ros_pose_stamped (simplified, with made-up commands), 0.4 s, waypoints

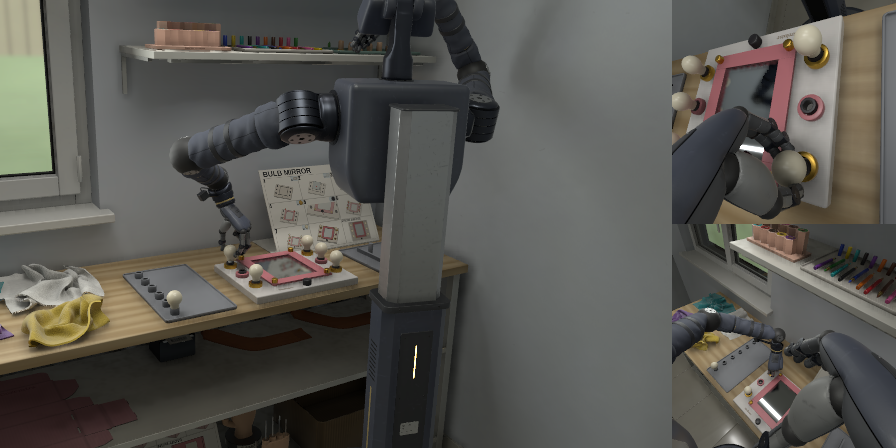R 288 -28 1459, -33 38 -87, 76 65 0, 96, tips 15 -12 123, 21 106 124, 4 106 125, -13 107 122, -28 104 102. L 497 314 841, 15 19 -97, 57 79 24, 31, tips 15 -23 124, 24 -70 125, 6 -69 125, -10 -42 56, -22 -42 51. Base. Camera -1414 618 1503, 91 -30 -28, -30 -95 5
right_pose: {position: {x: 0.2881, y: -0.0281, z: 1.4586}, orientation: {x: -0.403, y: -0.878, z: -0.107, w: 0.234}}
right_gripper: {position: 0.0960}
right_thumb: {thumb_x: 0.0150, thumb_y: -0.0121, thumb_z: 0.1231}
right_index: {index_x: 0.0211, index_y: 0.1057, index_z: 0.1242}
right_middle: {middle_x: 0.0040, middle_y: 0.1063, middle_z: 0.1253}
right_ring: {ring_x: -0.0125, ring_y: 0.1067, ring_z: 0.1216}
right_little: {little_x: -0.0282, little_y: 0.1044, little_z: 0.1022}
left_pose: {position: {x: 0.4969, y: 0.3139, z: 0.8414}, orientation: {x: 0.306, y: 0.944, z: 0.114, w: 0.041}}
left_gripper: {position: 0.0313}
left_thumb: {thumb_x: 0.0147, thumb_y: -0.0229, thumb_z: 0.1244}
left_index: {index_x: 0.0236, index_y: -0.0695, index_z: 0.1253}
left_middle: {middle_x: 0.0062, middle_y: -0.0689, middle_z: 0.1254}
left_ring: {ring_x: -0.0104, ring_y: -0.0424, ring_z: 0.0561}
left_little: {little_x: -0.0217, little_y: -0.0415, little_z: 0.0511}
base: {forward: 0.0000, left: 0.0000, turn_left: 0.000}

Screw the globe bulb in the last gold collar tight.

right_pose: {position: {x: 0.2876, y: -0.0285, z: 1.4588}, orientation: {x: -0.403, y: -0.878, z: -0.107, w: 0.234}}
right_thumb: {thumb_x: 0.0149, thumb_y: -0.0120, thumb_z: 0.1231}
left_pose: {position: {x: 0.4958, y: 0.3143, z: 0.8406}, orientation: {x: 0.643, y: 0.757, z: 0.092, w: 0.080}}
left_gripper: {position: 0.0170}
left_thumb: {thumb_x: 0.0149, thumb_y: -0.0279, thumb_z: 0.1236}
left_index: {index_x: 0.0234, index_y: -0.0678, index_z: 0.1248}
left_middle: {middle_x: 0.0061, middle_y: -0.0675, middle_z: 0.1250}
left_ring: {ring_x: -0.0106, ring_y: -0.0426, ring_z: 0.0560}
left_little: {little_x: -0.0210, little_y: -0.0407, little_z: 0.0517}
base: {forward: -0.0001, left: 0.0000, turn_left: 0.000}
